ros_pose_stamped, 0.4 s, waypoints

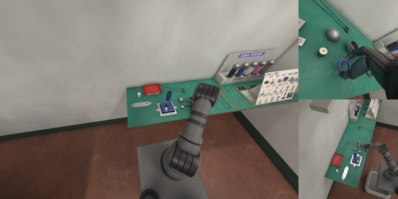R 445 -321 814, 0 0 -100, 86 -51 0, 39, tips 13 13 105, 20 64 105, 6 64 105. Base. Camera 14 144 1558, 62 -12 -78, -18 -98 0
pose: {position: {x: 0.4448, y: -0.3205, z: 0.8137}, orientation: {x: 0.870, y: 0.493, z: -0.002, w: 0.001}}
gripper: {position: 0.0389}
thumb: {thumb_x: 0.0126, thumb_y: 0.0129, thumb_z: 0.1046}
index: {index_x: 0.0202, index_y: 0.0644, index_z: 0.1051}
middle: {middle_x: 0.0055, middle_y: 0.0644, middle_z: 0.1052}
base: {forward: 0.0000, left: 0.0000, turn_left: 0.000}

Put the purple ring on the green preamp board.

pose: {position: {x: 0.4742, y: -0.2324, z: 0.9277}, orientation: {x: 0.837, y: 0.547, z: -0.007, w: 0.003}}
gripper: {position: 0.0245}
thumb: {thumb_x: 0.0127, thumb_y: 0.0202, thumb_z: 0.1036}
index: {index_x: 0.0193, index_y: 0.0616, index_z: 0.1050}
middle: {middle_x: 0.0055, middle_y: 0.0608, middle_z: 0.1046}
base: {forward: 0.0000, left: -0.0001, turn_left: 0.000}
